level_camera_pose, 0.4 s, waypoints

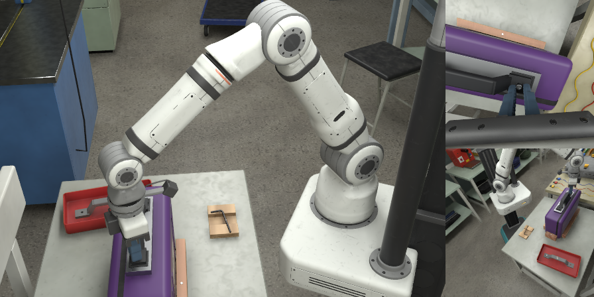R -194 820 776, 0 100 0, 41 0 -91, 12. Base. Camera 1793, -1 59 81, 100 2 0
R452705444500600500541500409012 B500500500

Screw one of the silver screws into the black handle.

R453705443500600500596500471012
